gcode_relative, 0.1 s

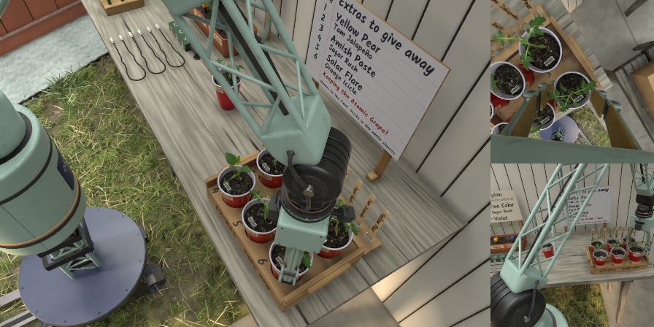R 534 -575 911, 0 1 -100, -68 -74 0, 88. Base. Camera 290 -800 1672, 29 52 -80, 87 -48 1

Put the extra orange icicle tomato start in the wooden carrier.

G91 G1 X0.6 Y-0.5 Z-2.4 A0.0 B0.0 C0.0 S115.6
